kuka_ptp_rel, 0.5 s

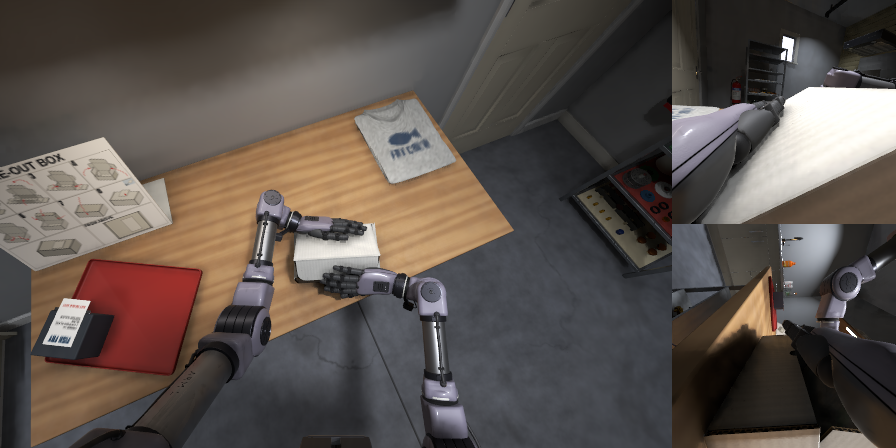R joints -16 -2 111 72 -75 -132, 370 -47 54, 65 50 -57, -37 87 33, 28, tips 56 104 74, 30 143 97, 5 151 104, -21 149 92, -45 126 80. L joints 24 -6 63 67 -102 -50, 420 1 64, -61 -50 -62, -36 87 -35, 30, tips 55 -104 74, 30 -143 97, 5 -154 101, -20 -147 94, -44 -122 85. Torso joints 601. Base. Head 0 69. Camera 216 0 808, 36 0 -93, 0 -100 0

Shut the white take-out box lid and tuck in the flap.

R: PTP_REL {A1 1.06, A2 0.28, A3 -2.20, A4 0.27, A5 -0.13, A6 0.29}
R: GRIP(30.1)
R: SET_middle({middle_x 0.0, middle_y 0.4, middle_z 0.6})
R: SET_ring({ring_x -0.2, ring_y -0.1, ring_z 0.1})
R: SET_little({little_x 0.2, little_y -2.5, little_z 2.3})
L: PTP_REL {A1 -0.64, A2 -0.11, A3 1.13, A4 -0.46, A5 0.62, A6 -1.75}
L: GRIP(28.4)
L: SET_middle({middle_x 0.0, middle_y -1.1, middle_z -0.1})
L: SET_ring({ring_x 0.2, ring_y 2.6, ring_z 1.9})
